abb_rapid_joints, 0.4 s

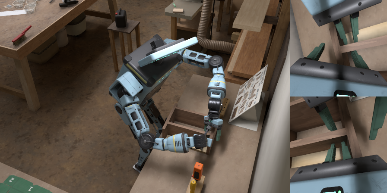R joints 80 26 -42 77 90 -92 113, 556 -109 872, -17 66 -73, 97 25 -1, 20. L joints 124 9 -109 79 95 -47 145, 587 -72 894, 24 -40 -89, -92 19 -33, 86. Torso joints 398. Base. Camera 1030 -1186 2312, -48 55 -68, 78 62 -5
T_ROB_R: MoveAbsJ [79.5,25.7,-41.8,77.1,89.8,-91.6,112.7], vmax, fine, tool0;
T_ROB_R: g_MoveTo 20.0;
T_ROB_L: MoveAbsJ [123.9,8.6,-108.8,78.6,94.9,-46.8,145.3], vmax, fine, tool0;
T_ROB_L: g_MoveTo 85.5;
Set_torso [398.4];
Set_base [0.0,0.0,0.0];

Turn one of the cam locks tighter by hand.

T_ROB_R: MoveAbsJ [78.4,24.0,-42.0,77.7,90.5,-89.8,113.3], vmax, fine, tool0;
T_ROB_L: MoveAbsJ [123.1,6.7,-110.9,78.1,91.5,-40.5,151.8], vmax, fine, tool0;
T_ROB_L: g_MoveTo 83.7;
